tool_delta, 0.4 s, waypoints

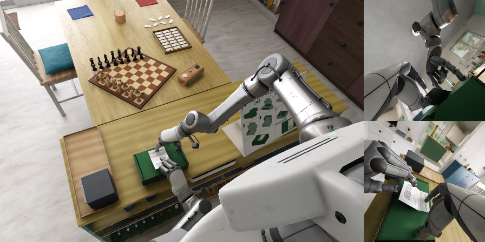R -8 953 508, -1 100 0, -100 -1 -3, 49, tips 12 9 135, 17 100 136, 7 47 77, -11 43 68. L -24 928 428, -62 40 67, 18 91 -38, 12, tips 15 -30 135, 16 -70 135, 7 -47 80, -11 -44 71. Base. Camera 1779, 5 82 58, 100 -6 0

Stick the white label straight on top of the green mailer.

R500496507503500500513t498490498i500504499m500500504r500500503 L500501495500500500497t501499499i500501501m500501499r500500500 B500499500
